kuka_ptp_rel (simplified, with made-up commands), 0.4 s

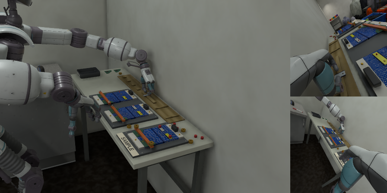R joints 96 132 -86 134 120 -46 -47, 296 -532 195, 0 0 -100, 83 56 0, 119, tips 21 -14 152, 30 130 154, 6 130 155. L joints 103 22 -95 58 120 -54 -62, 864 0 15, 0 -2 -100, -10 100 -2, 9, tips 24 -37 133, 26 -79 136, 9 -54 93. Torso joints 465. Base. Camera 49 -1585 824, 41 81 -42, 90 -44 2

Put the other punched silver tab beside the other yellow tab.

L: PTP_REL {A1 -0.93, A2 -0.45, A3 0.36, A4 -0.91, A5 -0.30, A6 0.19, A7 -0.70}
L: GRIP(9.7)
